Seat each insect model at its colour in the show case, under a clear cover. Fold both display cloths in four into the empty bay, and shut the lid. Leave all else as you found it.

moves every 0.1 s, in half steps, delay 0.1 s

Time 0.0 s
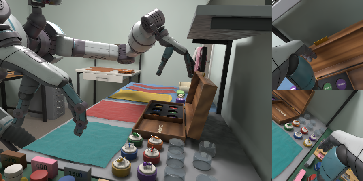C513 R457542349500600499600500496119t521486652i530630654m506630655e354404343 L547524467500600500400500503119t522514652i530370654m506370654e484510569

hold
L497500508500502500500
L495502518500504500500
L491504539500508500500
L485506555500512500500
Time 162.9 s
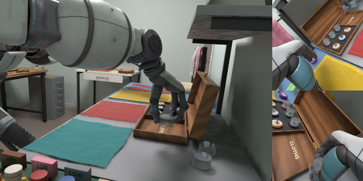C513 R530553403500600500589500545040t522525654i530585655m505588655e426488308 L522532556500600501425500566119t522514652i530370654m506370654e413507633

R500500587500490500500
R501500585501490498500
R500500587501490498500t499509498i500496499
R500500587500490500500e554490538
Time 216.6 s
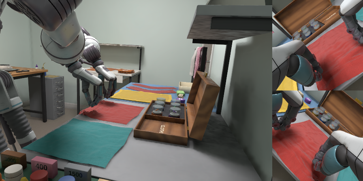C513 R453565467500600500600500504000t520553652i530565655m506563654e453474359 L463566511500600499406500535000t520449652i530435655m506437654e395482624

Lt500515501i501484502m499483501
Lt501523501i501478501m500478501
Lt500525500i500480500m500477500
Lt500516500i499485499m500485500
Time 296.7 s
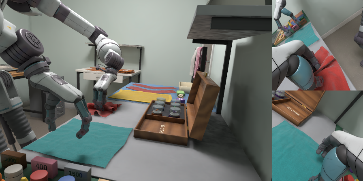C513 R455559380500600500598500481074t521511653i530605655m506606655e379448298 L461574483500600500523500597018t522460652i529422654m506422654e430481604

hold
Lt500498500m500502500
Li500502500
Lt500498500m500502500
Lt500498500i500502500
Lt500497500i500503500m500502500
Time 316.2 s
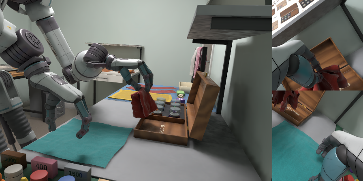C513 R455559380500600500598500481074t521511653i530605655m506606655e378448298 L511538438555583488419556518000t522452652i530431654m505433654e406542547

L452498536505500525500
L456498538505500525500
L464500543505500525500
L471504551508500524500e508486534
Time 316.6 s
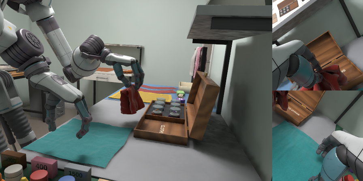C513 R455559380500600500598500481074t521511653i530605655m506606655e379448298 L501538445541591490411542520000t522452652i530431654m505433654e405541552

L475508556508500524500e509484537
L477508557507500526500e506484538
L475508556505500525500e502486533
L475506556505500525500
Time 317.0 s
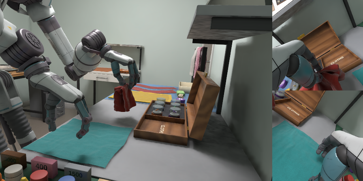C513 R455559380500600500598500481074t521511653i530605655m506606655e378448298 L494540456525597494406526521000t522452652i530431654m505433654e405538559

L474508554505500525500
L475508556507500526500
L476508554508500524500
L478510555508500524500
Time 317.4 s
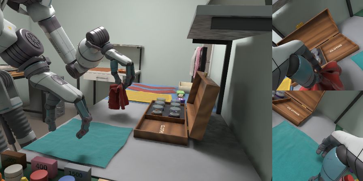C513 R455559380500600500598500481074t521511653i530605655m506606655e378448298 L488541467508600498403509522000t522452652i530431654m505433654e405536566

L476510554506500523500
L477508549505500522500
L482506538504500519500
L488504526503500514500
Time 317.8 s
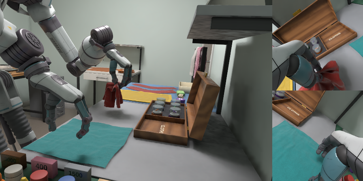C513 R455559380500600500598500481074t521511653i530605655m506606655e378448298 L482543478493600501403493522000t522452652i530431654m506433654e404533572

L496502514
hold
L499500502502500501500
hold
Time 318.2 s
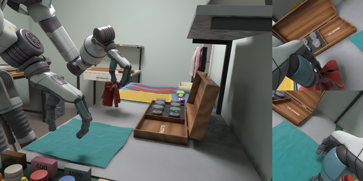C513 R455559380500600500598500481074t521511653i530605655m506606655e378448298 L481544482487599503403487522000t522452652i530431654m506433654e404532573

hold
hold
hold
hold
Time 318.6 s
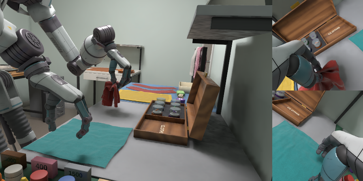C513 R455559380500600500598500481074t521511653i530605655m506606655e379448298 L480544482486599503403486522000t522452652i530431654m506433654e404532573

hold
hold
hold
hold
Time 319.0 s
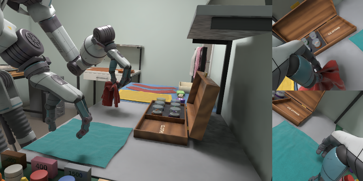C513 R455559380500600500598500481074t521511653i530605655m506606655e379448298 L480544482486599503403486522000t522452652i530431654m506433654e404532573

hold
hold
hold
hold
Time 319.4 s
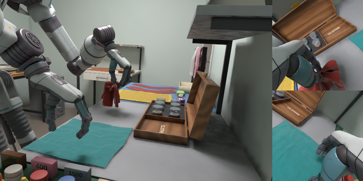C513 R455559380500600500598500481074t521511653i530605655m506606655e379448298 L480544482486599503403486522000t522452652i530431654m506433654e404532573

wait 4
L501506498
L503510499499500497500e496498507
L506518499e492500509
L506522502499500494500e487500508
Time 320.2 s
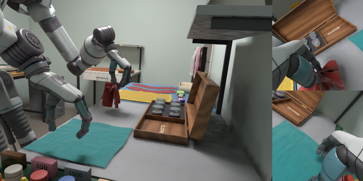C513 R455559380500600500598500481074t521511653i530605655m506606655e378448298 L481545481487599503403486522000t522452652i530431654m506433654e404532573

L506524499497500493500e481504507
L507522497497500491500
L511520495497498486500
L514518497495498482500
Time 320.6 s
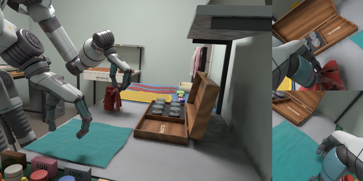C513 R455559380500600500598500481074t521511653i530605655m506606655e379448298 L482549481491600502403491522000t522452652i530431654m506433654e400533575

L514516497496500481500
L513514499494500479500
L511514498494500479500
L504516501494500479500
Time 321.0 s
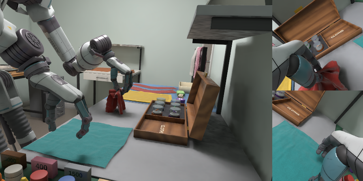C513 R455559380500600500598500481074t521511653i530605655m506606655e378448298 L486552480504600499402504522000t522452652i530431654m506433654e395534577

L497516501497500479500
L489516502496500481500
L486516503496500481500
L488516504494500479500
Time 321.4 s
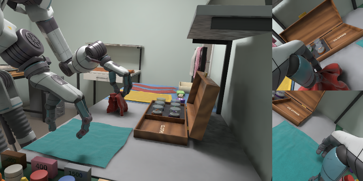C513 R455559380500600500598500481074t521511653i530605655m506606655e378448298 L486556480517598496404517522000t522452652i530431654m506433654e387535580

L488518504495500482500
L485518504496500488500e462500513
L485520504e476498511
L486520503502500501500e487498506
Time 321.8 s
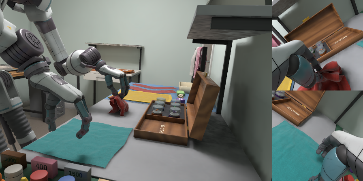C513 R455559380500600500598500481074t521511653i530605655m506606655e378448298 L484559481528596493407529521000t522452652i530431654m506433654e377536582

L489516502e492500502
L492510502501500503500e496500499
L494510501e497500501
hold
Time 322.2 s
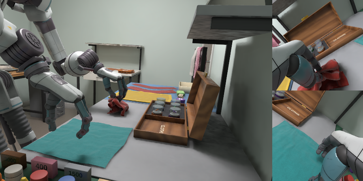C513 R455559380500600500598500481074t521511653i530605655m506606655e379448298 L481562481527596494406528521000t522452652i530431654m506433654e375536583

L500500500
hold
hold
L506498499501500503500
L511496498503500507500
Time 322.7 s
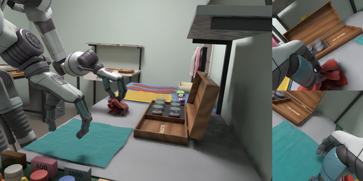C513 R455559380500600500598500481074t521511653i530605655m506606655e379448298 L481562481527596494406528521000t522452652i530431654m506433654e375536583

L519494496502500511500
L523494494503500514500
L529490493504500515500
L530490491503500517500
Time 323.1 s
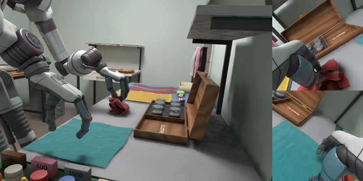C513 R455559380500600500598500481074t521511653i530605655m506606655e379448298 L484561481521598495405522521000t522452652i530431654m506433654e381536582

L532498492503500517500
L532504492503500517500
L530508494503500517500
L530508494503500517500
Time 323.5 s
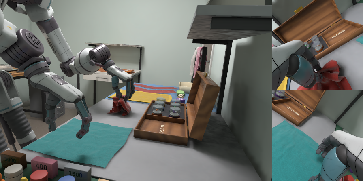C513 R455559380500600500598500481074t521511653i530605655m506606655e379448298 L490561479510599498403510522000t522452652i530431654m506433654e391536577

L529510493504500515500
L530508491504500515500
L529512493504500515500
L526516493503500514500
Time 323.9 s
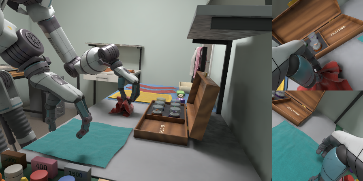C513 R455559380500600500598500481074t521511653i530605655m506606655e379448298 L495563478499600501402499522000t522452652i530431654m506433654e400535572

L523520494501500513500e533492483
L521518494502500511500
L519512496502500508500
L511510498501500506500
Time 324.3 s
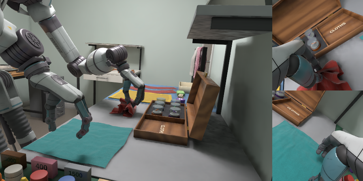C513 R455559380500600500598500481074t521511653i530605655m506606655e379448298 L500566477489599502403489522000t522452652i530431654m506433654e407534568

L506504499501500503500
hold
hold
hold
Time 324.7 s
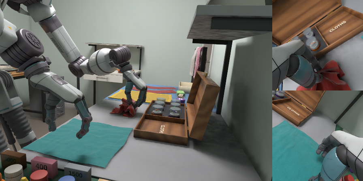C513 R455559380500600500598500481074t521511653i530605655m506606655e379448298 L501568477487599503403486522000t522452652i530431654m506433654e409534566

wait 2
Lt500497498i500501499m500498500
Lt500511500i500488500m500486501
Lt500523501i500479501m500481501
Lt500524502i500478501m500478501
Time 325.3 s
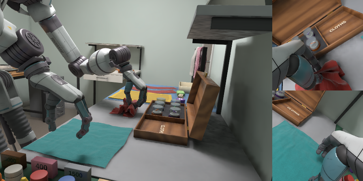C513 R455559380500600500598500481074t521511653i530605655m506606655e379448298 L501568477487599503403486522013t522457652i530425654m505424654e409534566

hold
hold
hold
hold
